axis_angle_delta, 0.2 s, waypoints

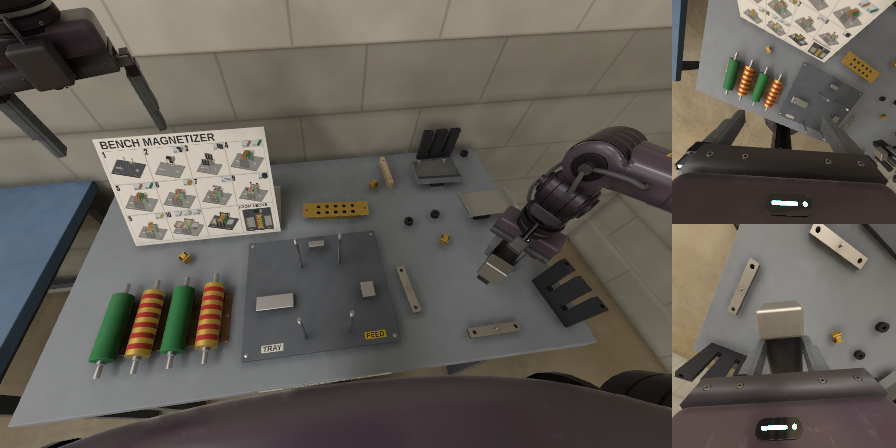R 380 -415 971, -1 0 -100, 78 63 0, 49. L 467 247 1293, 0 0 -100, 35 -94 0, 110. Base. Camera 128 -11 1511, 58 -7 -81, -12 -99 0

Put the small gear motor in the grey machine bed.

right position: 1.1 2.3 1.6; rotation: 0.01 0.01 1.00 9.2; gripper: 4.0
left position: 0.0 0.0 0.0
base: 0.0 0.0 0.0
